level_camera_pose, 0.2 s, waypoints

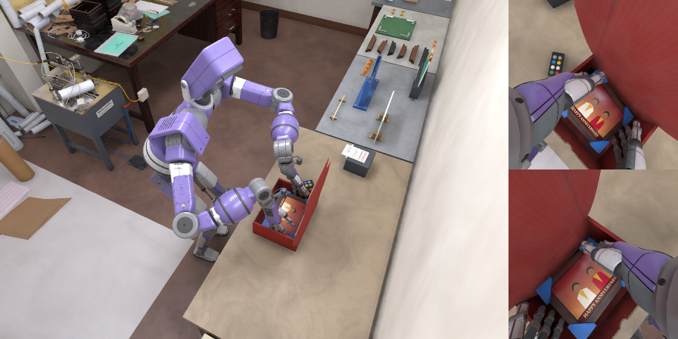R 133 1185 749, 50 66 56, -3 66 -75, 39, tips 68 88 86, 33 137 103, 6 147 109, -22 139 104. L 158 1150 795, -19 66 -72, -61 -66 -44, 41, tips 68 -88 87, 33 -139 102, 6 -149 107, -22 -137 105. Base. Camera 1269, 0 77 64, 100 -1 0
R533796437550566556497566425039t500500500i500500500m500500500r500500500 L539788449481566428439434456041t500500500i500500500m500500500r500500500 B500500500

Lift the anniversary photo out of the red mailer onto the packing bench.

R534798438550566556497566425040i500499500 L539789447481566428439434456030t497498499i499509507m500512510r502515511
